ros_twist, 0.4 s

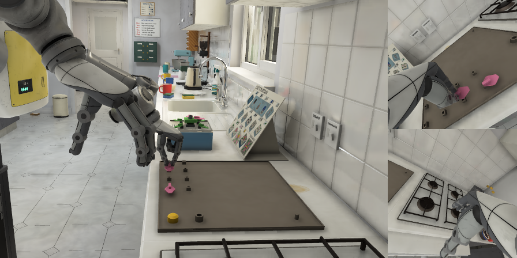R 547 -527 302, 0 0 -100, 98 -18 0, 104, tips 9 -10 133, 25 112 135, 6 113 135, -11 113 131. L 563 44 76, 0 0 -100, -99 -14 0, 0, tips 17 -40 134, 17 -59 136, 7 -49 68, -11 -47 60. Base. Camera 712 -1043 479, -6 97 -25, 100 7 3

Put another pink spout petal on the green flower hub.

right_twist: {linear: {x: 0.000, y: 0.002, z: 0.001}, angular: {x: 0.00, y: 0.00, z: 0.00}}
right_gripper: {position: 0.104}
right_thumb: {thumb_x: 0.000, thumb_y: 0.000, thumb_z: 0.000}
right_index: {index_x: 0.000, index_y: 0.000, index_z: 0.000}
right_middle: {middle_x: 0.000, middle_y: 0.000, middle_z: 0.000}
right_ring: {ring_x: 0.000, ring_y: 0.000, ring_z: 0.000}
left_twist: {linear: {x: 0.001, y: 0.243, z: 0.100}, angular: {x: 0.11, y: 0.06, z: -0.89}}
left_gripper: {position: 0.000}
left_thumb: {thumb_x: 0.000, thumb_y: 0.000, thumb_z: 0.000}
left_index: {index_x: 0.000, index_y: 0.000, index_z: 0.000}
left_middle: {middle_x: 0.000, middle_y: 0.000, middle_z: 0.000}
left_ring: {ring_x: 0.000, ring_y: 0.000, ring_z: 0.000}
cmd_vel: {linear: {x: 0.000, y: 0.000}, angular: {z: 0.000}}
